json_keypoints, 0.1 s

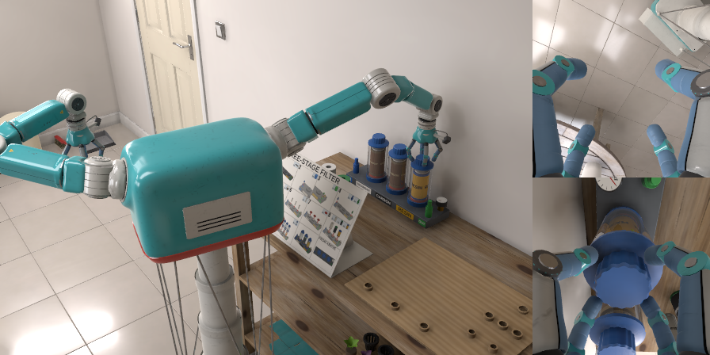R 70 -815 222, 0 -1 -100, 48 87 -1, 58, tips 0 -36 123, 35 0 123, 0 36 123, -36 0 123. L 355 294 346, 0 0 -100, -9 -100 0, 80, tips 0 46 123, 47 0 123, 0 -47 123, -46 0 123. Base. Camera -1408 338 1259, 80 -30 -52, -38 -92 -5
{"right": {"points": [69.3, -813.6, 341.9, 50.9, -848.8, 222.1, 88.7, -780.5, 221.7], "thumb": [0.0, -35.5, 123.4], "index": [35.4, 0.0, 123.4], "middle": [0.0, 36.0, 123.4], "ring": [-36.2, 0.0, 123.5]}, "left": {"points": [354.2, 294.4, 466.5, 350.2, 244.8, 346.5, 359.1, 344.0, 346.5], "thumb": [0.0, 46.3, 122.9], "index": [46.6, 0.0, 123.0], "middle": [0.0, -46.8, 122.8], "ring": [-46.0, 0.0, 122.7]}, "base": [0.0, 0.0, 0.000]}

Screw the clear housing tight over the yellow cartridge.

{"right": {"points": [69.0, -813.1, 341.8, 65.5, -849.2, 222.0, 74.1, -778.4, 221.6], "thumb": [0.0, -30.5, 123.4], "index": [30.4, 0.0, 123.4], "middle": [0.0, 31.0, 123.5], "ring": [-31.2, 0.0, 123.5]}, "left": {"points": [354.2, 294.5, 466.4, 350.2, 244.8, 346.4, 359.1, 344.1, 346.4], "thumb": [0.0, 45.7, 122.9], "index": [47.0, 0.0, 123.0], "middle": [0.0, -47.1, 122.8], "ring": [-45.6, 0.0, 122.7]}}
